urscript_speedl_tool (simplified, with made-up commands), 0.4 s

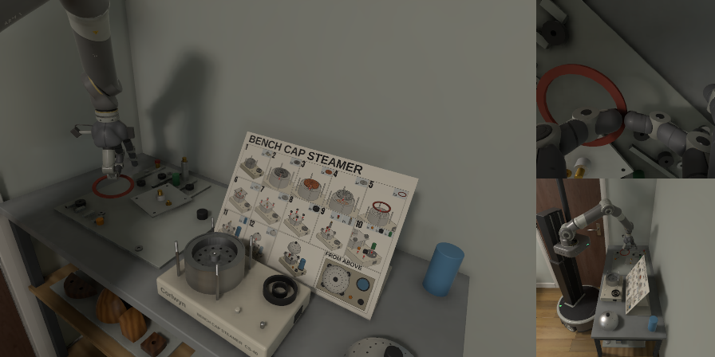R -435 476 902, 0 100 0, -14 0 99, 2, tips 0 -16 158, 30 97 175, 0 9 160, -30 97 175. Base. Camera 1342, 3 45 89, 100 -7 0

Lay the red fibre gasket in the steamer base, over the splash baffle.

speedl(in_tool([-0.128, -0.182, -0.100, 0.05, -0.03, -0.27]), a=5)
rq_move(254)
set_thumb([0.000, 0.009, -0.006])
set_index([0.000, -0.004, -0.001])
set_middle([0.000, -0.011, -0.005])
set_ring([0.000, -0.005, 0.000])
set_base([0.000, 0.000, 0.000])
